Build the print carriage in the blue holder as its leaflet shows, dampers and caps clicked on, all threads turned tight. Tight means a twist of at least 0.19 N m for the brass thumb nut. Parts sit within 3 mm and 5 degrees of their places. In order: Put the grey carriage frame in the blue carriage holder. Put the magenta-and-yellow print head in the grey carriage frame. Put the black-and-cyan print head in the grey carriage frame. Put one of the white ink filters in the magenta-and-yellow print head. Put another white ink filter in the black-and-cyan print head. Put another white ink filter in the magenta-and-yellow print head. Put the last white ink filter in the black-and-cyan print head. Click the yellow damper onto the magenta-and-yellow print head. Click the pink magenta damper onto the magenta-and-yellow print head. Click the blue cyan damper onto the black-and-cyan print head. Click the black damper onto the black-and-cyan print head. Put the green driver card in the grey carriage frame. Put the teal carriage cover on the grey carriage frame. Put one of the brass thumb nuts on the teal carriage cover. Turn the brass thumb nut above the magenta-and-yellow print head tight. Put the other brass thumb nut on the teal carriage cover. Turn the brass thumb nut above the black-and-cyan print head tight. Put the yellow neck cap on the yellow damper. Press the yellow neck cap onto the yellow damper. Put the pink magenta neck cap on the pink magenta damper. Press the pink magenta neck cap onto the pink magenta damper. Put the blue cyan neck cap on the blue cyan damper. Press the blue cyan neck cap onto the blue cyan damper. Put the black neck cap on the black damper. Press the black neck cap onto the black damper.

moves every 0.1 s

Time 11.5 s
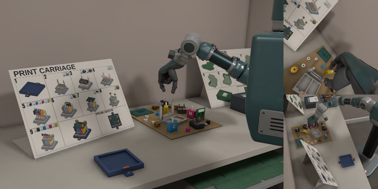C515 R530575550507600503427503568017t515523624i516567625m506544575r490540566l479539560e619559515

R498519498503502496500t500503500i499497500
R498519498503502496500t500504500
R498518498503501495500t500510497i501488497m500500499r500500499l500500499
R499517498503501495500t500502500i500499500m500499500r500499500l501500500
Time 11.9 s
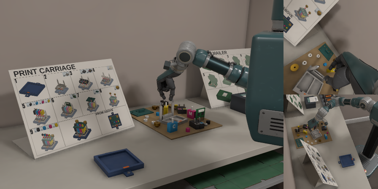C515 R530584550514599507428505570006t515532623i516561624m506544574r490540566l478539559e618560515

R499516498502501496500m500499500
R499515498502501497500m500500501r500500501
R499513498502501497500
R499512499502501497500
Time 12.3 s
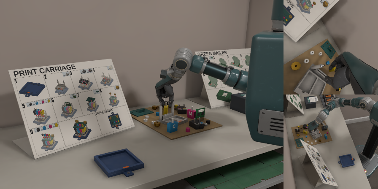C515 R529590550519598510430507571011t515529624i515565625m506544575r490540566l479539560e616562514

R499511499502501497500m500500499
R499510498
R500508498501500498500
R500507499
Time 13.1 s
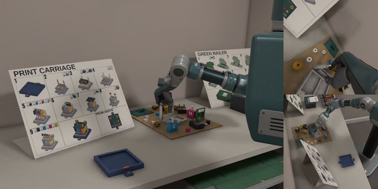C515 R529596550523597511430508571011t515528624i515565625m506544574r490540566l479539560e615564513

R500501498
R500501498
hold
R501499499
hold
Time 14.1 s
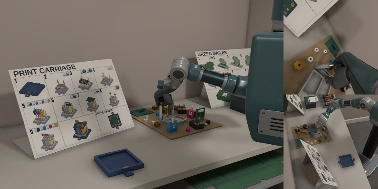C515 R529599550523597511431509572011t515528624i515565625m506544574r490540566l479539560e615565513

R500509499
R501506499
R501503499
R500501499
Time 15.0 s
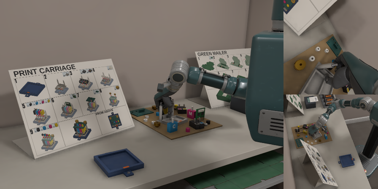C515 R529601550523597511431509572009t515529625i515563626m506543574r490540566l479539560e615566512

Rt500506500i500495500
Rt500506500i500495500
Rt500506499i500495500
Rt500507500i500499500
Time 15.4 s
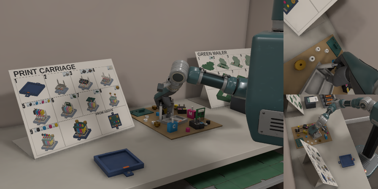C515 R529601550523597511431509572003t515533626i516559626m506543574r490540566l479539560e615566512

Rt501510497i501492497r500500499l500500499
Rt503522491i504479491m500500497r500500497l500500498
Rt504534484i506468484l500500497
Rt505536482i507467482m500500497r500500497
Rt504537482i506466482m500500497r500500497l501500497
Rm500500497r500500497
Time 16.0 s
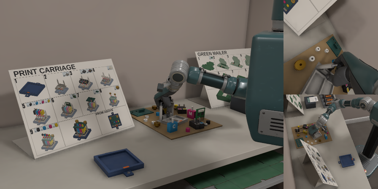C515 R529601550523597510431509572000t514536624i516557625m506544570r490540562l479539556e615566512

Rm500500497r500500497l501501498
Rm500500497r500500497l500500498
hold
R501499498t506534483m500500497r500501497l500500498
R501495498e501496499
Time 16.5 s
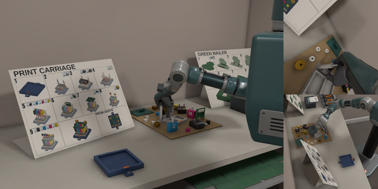C515 R529601550523597511431508572000t514536624i516557625m507544566r490540558l479539553e615566512

R500490499i507467481m500500497l500501499e501490499
R500484499e501484500
R500479498m500501498r499501499l500501499e501481500
R500474498e500478501
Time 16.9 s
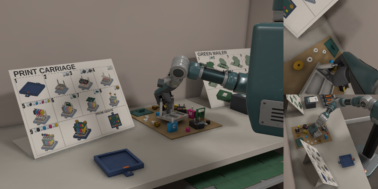C515 R529596550523597511431508572000t514536624i516556625m507544563r490541557l479540552e615560512

R500472499e500477501
R501474499r500502499l500501499e500477501
R501477499e501478500
R500478499e501479500
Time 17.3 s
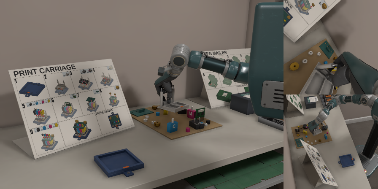C515 R529585550523597511431508572000t514536624i516556625m507545563r490543556l478541551e615551512

R500478499e500479500
R500479498e500479500
R500478498e501479500
R501479498e501480500
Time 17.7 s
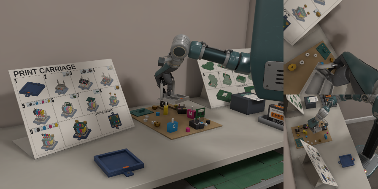C515 R529576550523597511431508572000t514536624i516556625m507545563r490543556l478542551e615542512

R501479499e501480500
R500481499e501480499
R500477499e500478500
R500478498e500478500
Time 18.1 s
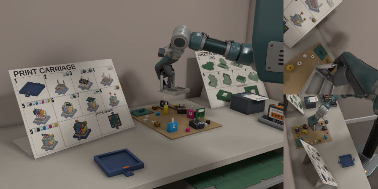C515 R529567550523597511431508572000t514536624i516556625m507545563r490543556l478542551e615533512

R501476498e501478500
R501477498e501479500
R500478499e500479500
R500479499e500479500
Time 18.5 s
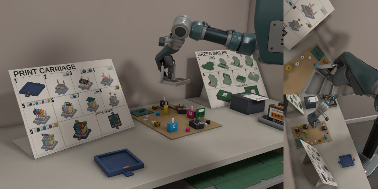C515 R529558550523597511431508572000t514536624i516556625m507545563r490543556l478542551e615524512

R500479499e501479500
R501479498e501479500
R501478498e501479500
R500479498e500480500
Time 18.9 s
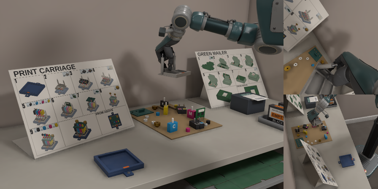C515 R529549550523597511431508572000t514536624i516556625m507545563r490543556l478542551e615515512

R500483498e501481499
R500489499e501486498
hold
R501498498
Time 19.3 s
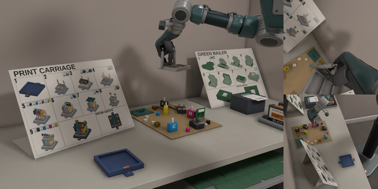C515 R529545550523597511431508572000t514536624i516556625m507545563r490543556l478542551e615509512

hold
hold
hold
R499495495
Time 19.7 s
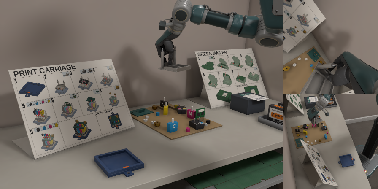C515 R529545550523597511431508572000t514536624i516556625m507545563r490543556l478542551e615510512

R496493491
R491498481
R485506471500501500500
R481513462500503500500
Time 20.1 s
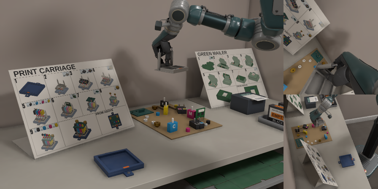C515 R524545541523597510432508573000t514536624i516556625m507545563r490543556l478542551e612513511

R478518458500504500500
R477521456500504500500
R478523456500504499500
R478523457500504500500
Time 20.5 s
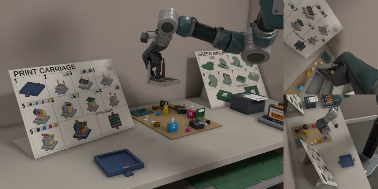C515 R514555523524597509436509577000t514536624i516556625m507545563r490543556l478542551e601523505

R478523457500503500500
R478524457500503500500
R478524457500504500500
R478524456500504500500
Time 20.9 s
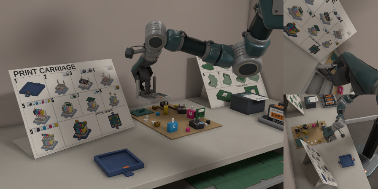C515 R504565506524597508441508580000t514536624i516556625m507545563r490543556l478542551e589533495

R478524457500504500500
R478524457500504500500e474513475
R478524457500504500500
R478524457500504500500
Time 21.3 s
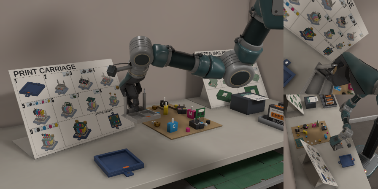C515 R494576488525597506446509583000t514536624i516556625m507545563r490543556l478542551e578539484

R478524457500504500500
R479525458500503500500
R479526459500503500500
R481525463500503501500
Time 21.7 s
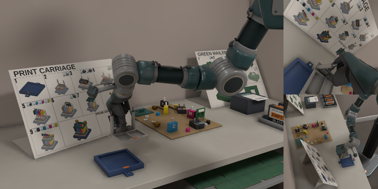C515 R484587471525597505450509586000t514536624i516556625m507545563r490543556l478542551e567542470

R484523467500503501500
R488520475
R491517482500501500500e488498488
R496513490
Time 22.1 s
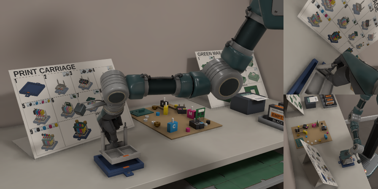C515 R479595462525597505452508587000t515536624i516556625m507545563r490543556l478542551e560543461

R499509496
R501505498
R501501499
hold
hold
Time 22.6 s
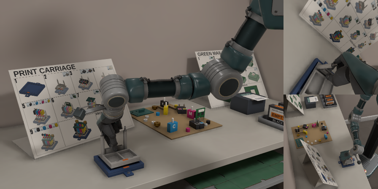C515 R479597461525597505452508587000t514536624i516556625m507545563r490543556l478542551e559543460

R500499498500501501500
R499498497501502501500
hold
R500498498500501500500
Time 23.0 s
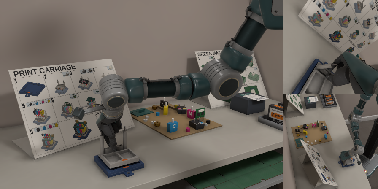C515 R478597461524597505453507588000t514536624i516556625m507545563r490543556l478542551e559543460

R501499499
hold
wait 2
R501500499
R501501499
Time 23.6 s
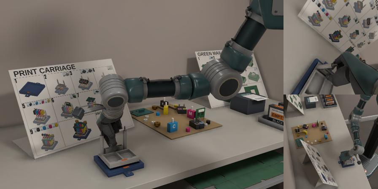C515 R478597461524597504454508588000t514536624i516556625m507545563r490543556l478542551e559543460

R501501499
R500501499
R500502499
R500502499
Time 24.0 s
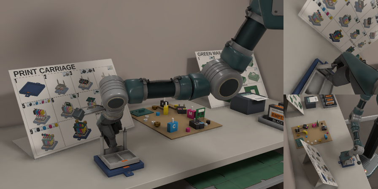C515 R478598461524597504454508588000t514536624i516556625m507545563r490543556l478542551e559543460

R501502499
R501502498
hold
R500500499
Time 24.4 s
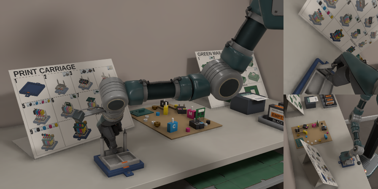C515 R479599461524597504454508588000t514536624i516556625m507545563r490543556l478542551e559543459

hold
hold
R501501499
R501502499
R501502499
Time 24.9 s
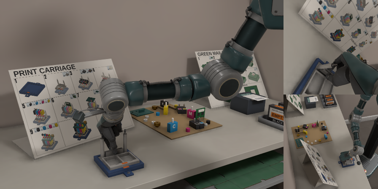C515 R479600461524597504454508588000t514536624i516556625m507545563r490543556l478542551e559543459

R500501498
R500501498
Rt506533484
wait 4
R501500499
hold
hold
R501501499t503518494i503482493
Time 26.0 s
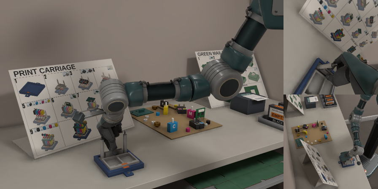C515 R479600461524597504454508588000t514536624i516556625m507545563r490543556l478542551e559543459

Rt499500500i500499500
Rt500499500i500501500
Rt500499500i500501500
Rt501498499i500502499
Rt501498500i500502500
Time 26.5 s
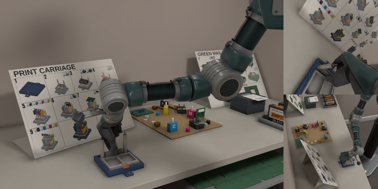C515 R478600461524597504454508588003t514534624i516559626m507545563r490543556l478542551e559543459

Rt501491500i499509500m500499504r500498504l500499503
Rt501484500i499514500r500499504
Rt501482500m500499508r500498507l501498506
Rt501486499m500500505l501499503
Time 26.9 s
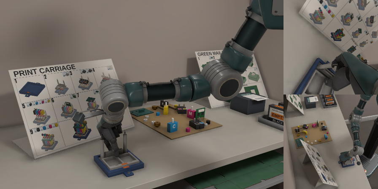C515 R479600461524597504454508588022t515520624i515571625m507544567r490541560l478540554e559543459

Rt500496500m500500506r500500504
Rt500503500m500500504r500500502l500500502
R500496499r500500502
R500490499t500504500
